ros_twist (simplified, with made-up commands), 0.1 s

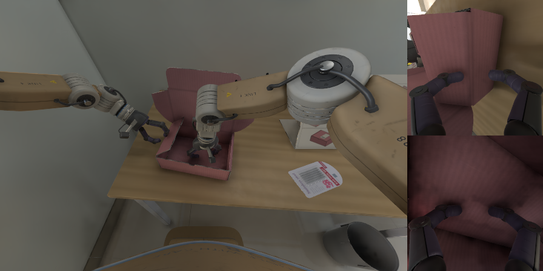R 423 1 2, 13 5 -99, -23 97 2, 41, tips 0 -29 130, 0 29 131. L 454 159 76, -14 -70 -70, 10 70 -71, 38, tips 0 29 130, 0 -26 128. Base. Head 0 49. Camera 102 3 505, 65 0 -76, 0 -100 0

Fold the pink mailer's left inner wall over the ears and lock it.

right_twist: {linear: {x: -0.003, y: -0.005, z: 0.001}, angular: {x: 0.00, y: 0.00, z: 0.00}}
right_gripper: {position: 0.051}
right_thumb: {thumb_x: 0.000, thumb_y: 0.000, thumb_z: 0.000}
right_index: {index_x: 0.000, index_y: 0.009, index_z: 0.000}
left_twist: {linear: {x: -0.014, y: -0.061, z: -0.040}, angular: {x: 0.54, y: -0.18, z: -0.05}}
left_gripper: {position: 0.043}
left_thumb: {thumb_x: 0.000, thumb_y: 0.000, thumb_z: 0.000}
left_index: {index_x: 0.000, index_y: 0.000, index_z: 0.000}
cmd_vel: {linear: {x: 0.000, y: 0.000}, angular: {z: 0.00}}
head: {pan: 0.00, tilt: 0.00}
